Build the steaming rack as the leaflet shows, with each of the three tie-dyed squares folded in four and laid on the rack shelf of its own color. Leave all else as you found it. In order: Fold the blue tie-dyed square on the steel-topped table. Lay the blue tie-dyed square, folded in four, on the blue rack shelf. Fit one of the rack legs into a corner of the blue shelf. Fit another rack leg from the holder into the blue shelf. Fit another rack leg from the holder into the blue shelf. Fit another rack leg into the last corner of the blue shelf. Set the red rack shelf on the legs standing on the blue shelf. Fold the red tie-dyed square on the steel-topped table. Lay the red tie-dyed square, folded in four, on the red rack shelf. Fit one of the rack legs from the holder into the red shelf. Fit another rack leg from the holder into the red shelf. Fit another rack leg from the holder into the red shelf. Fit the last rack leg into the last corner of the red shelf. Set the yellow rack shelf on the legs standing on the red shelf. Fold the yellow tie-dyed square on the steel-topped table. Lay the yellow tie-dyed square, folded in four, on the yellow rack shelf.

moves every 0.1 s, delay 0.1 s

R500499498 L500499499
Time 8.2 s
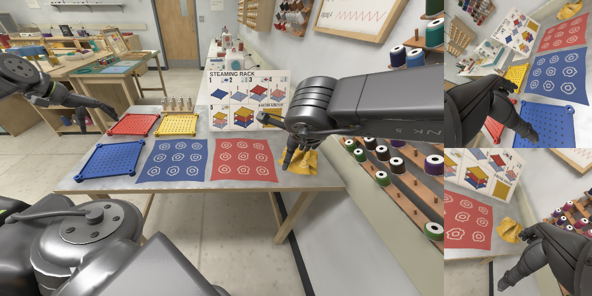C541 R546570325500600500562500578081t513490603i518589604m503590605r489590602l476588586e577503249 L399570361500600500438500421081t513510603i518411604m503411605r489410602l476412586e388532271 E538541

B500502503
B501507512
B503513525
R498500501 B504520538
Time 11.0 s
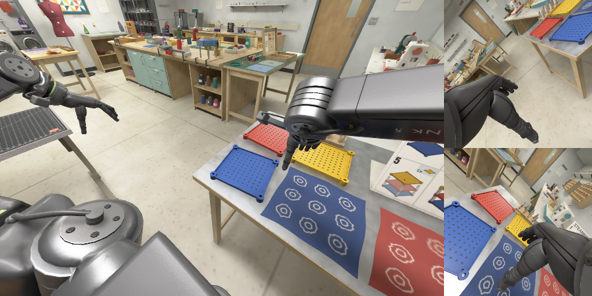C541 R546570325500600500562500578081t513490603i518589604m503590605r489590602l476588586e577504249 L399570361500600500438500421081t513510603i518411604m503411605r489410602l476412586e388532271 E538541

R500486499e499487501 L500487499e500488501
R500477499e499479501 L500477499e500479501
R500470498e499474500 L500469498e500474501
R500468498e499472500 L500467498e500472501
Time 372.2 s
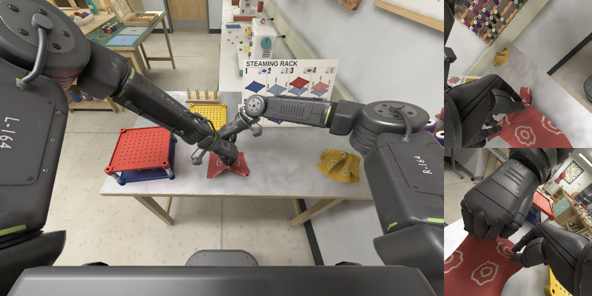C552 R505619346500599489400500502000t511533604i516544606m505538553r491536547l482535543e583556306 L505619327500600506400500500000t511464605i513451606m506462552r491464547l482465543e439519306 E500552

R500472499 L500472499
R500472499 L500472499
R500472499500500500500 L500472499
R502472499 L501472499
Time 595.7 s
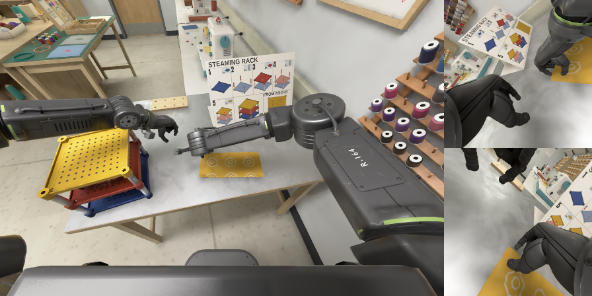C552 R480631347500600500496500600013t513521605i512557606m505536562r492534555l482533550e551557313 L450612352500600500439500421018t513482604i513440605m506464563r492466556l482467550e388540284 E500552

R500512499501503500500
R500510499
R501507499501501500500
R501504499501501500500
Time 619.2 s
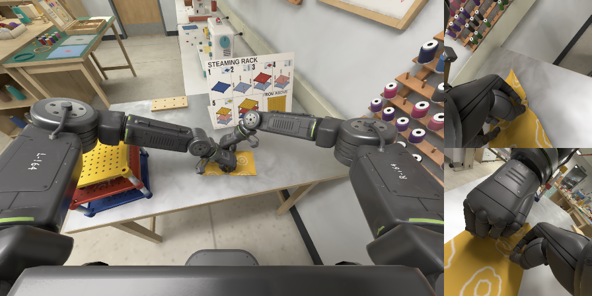C552 R506636347500599489400501501000t514533603i514546604m506538553r492536547l482535543e579567306 L505636328500600505400500499000t513466603i514454604m505462553r492464547l481465543e421556308 E500552

R500486499 L500486499
R500485498 L500485498500501500500
R500485499 L500485499
R500485499 L500486499
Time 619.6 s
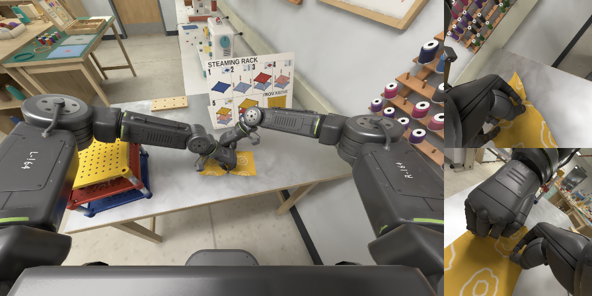C552 R506632347500599490400501501000t514533603i514546604m506538553r492536547l482535543e580565306 L505632328500600505400500500000t513466603i514454604m505462553r492464547l481465543e420554308 E500552

R499486499 L500486499
R500486499i501494498 L500487499
R500488499 L500488499
R500490499 L500491499
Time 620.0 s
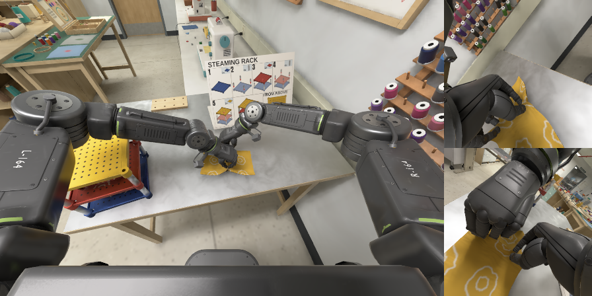C552 R506627347500599490400501501000t514533603i514546604m506538553r492536547l482535543e581562306 L505627328500600505400500500000t513466603i514454604m505462553r492464547l481465543e418551307 E500552

R500493499 L500493499
hold
hold
hold
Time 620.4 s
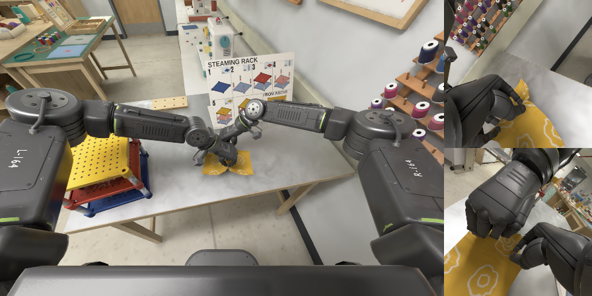C552 R506625347500599489400501501000t514533603i514546604m506538553r492536547l482535543e582561306 L505625328500600505400500500000t513466603i514454604m505462553r492464547l481465543e418550307 E500552

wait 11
R500496499 L500496498
R500492499 L500492498
R500486499e500491501 L500486498e500491499
R500481499e501488501 L500481498
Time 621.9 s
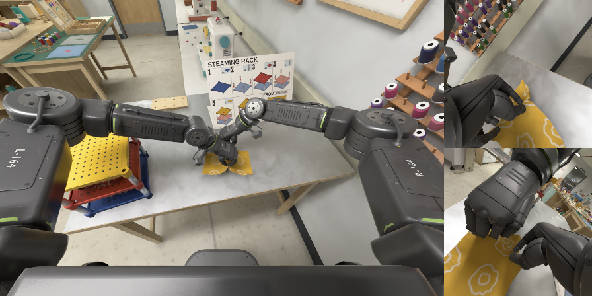C552 R506623347500599489400501501000t514533603i514546604m506538553r492536547l482535543e582561306 L505623328500600505400500500000t513466603i514454604m505462553r492464547l481465543e418550307 E500552

R500476499e501488501 L500476499
R500473499500500501500e503488500 L500474499
R499472498e501487501 L500472499
R499472499 L500472498
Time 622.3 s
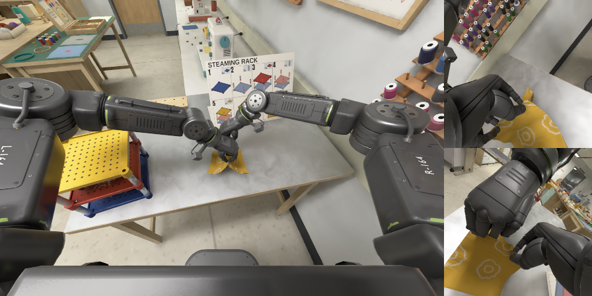C552 R506616347500599490400500501000t514533603i514546604m506538553r492536547l482535543e583556306 L505616328500600505400500500000t513466603i514454604m505462553r492464547l481465543e417545306 E500552

R500472499 L501472498
R501473499 L502473498
R502473499 L503473499
R504473499 L504473499
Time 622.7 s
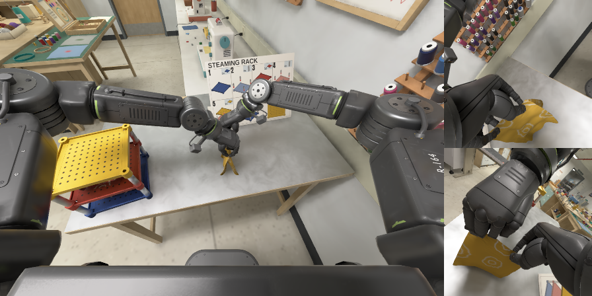C552 R506607347500599490400500501000t514533603i514546604m506538553r492536547l482535543e584552306 L506607328500600505400500500000t513466603i514454604m505462553r492464547l481465543e415541305 E500552

R506472499 L506472499
R507473498 L507473499
R508473499e503486498 L508473499
R508473499 L508473499e506487499
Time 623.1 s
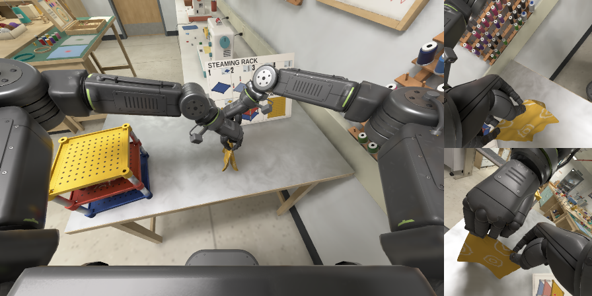C552 R508598347499599490400500501000t514533603i514546604m506538553r492536547l482535543e586548305 L507598328500600505400500500000t513466603i514454604m505462553r492464547l481465543e416537305 E500552

R508473499 L508473499e507486499
R508473499 L508473499
R509474499 L509474499
R509474499 L509474499
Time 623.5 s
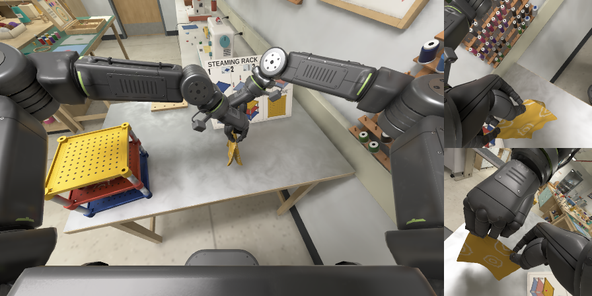C552 R510588347499599490400500501000t514533603i514546604m506538553r492536547l482535543e588542304 L510588328500600505400500500000t513466603i514454604m505462553r492464547l481465543e418531305 E500552

R510474499 L510474499
R510474499 L510475499
R510476499 L510476499
R509478499 L510479499
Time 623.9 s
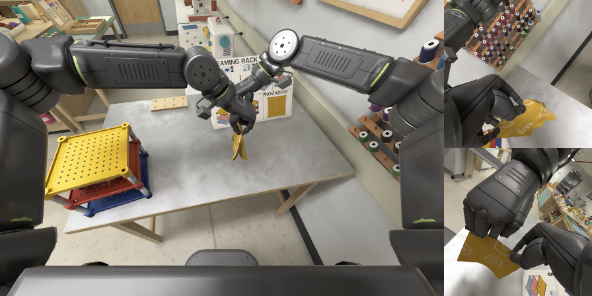C552 R514579347499599490400499501000t514533603i514546604m506538553r492536547l482535543e590539302 L514579328500600505400500500000t513466603i514454604m505462553r492464547l481465543e420528305 E500552

R507483499 L508483499
R505488499 L505488499e506493500
hold
hold
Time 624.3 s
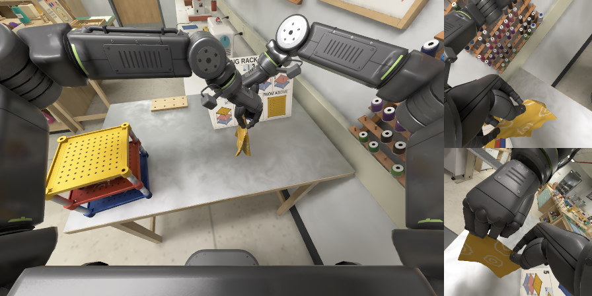C552 R516574348499599490400500501000t514533603i514546604m506538553r492536547l482535543e591537301 L516574328500600505400500500000t513466603i514454604m505462553r492464547l481465543e423525305 E500552

L500499499
hold
hold
hold
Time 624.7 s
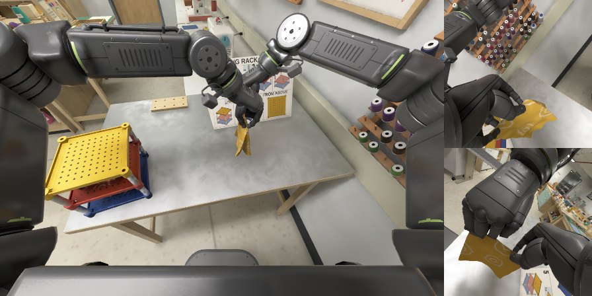C552 R516574348499599489400500501000t514533603i514546604m506538553r492536547l482535543e591537301 L517574328500600505400500500000t513466603i514454604m505462553r492464547l481465543e423524305 E500552

hold
hold
hold
hold
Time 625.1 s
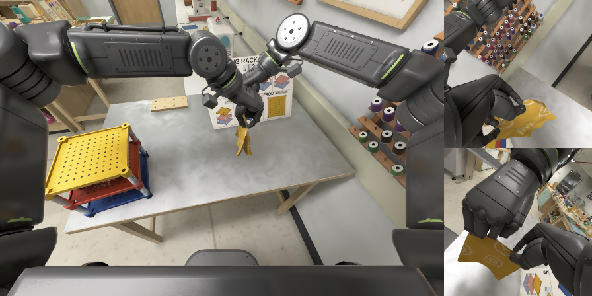C552 R516574348499599490400500501000t514533603i514546604m506538553r492536547l482535543e591537301 L517574328500600505400500500000t513466603i514454604m505462553r492464547l481465543e423524305 E500552

hold
hold
hold
hold
